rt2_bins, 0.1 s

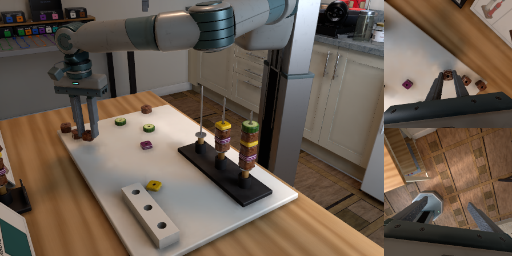R 450 -369 293, 0 0 -100, -14 -99 0, 128. L 695 411 61, 0 0 -100, 92 -39 0, 30. Base. Camera 591 1272 496, -20 -87 -46, -98 21 1

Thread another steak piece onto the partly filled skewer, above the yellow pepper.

0 128 128 128 128 128 128 0 114 136 137 128 128 136 201 128 128 128
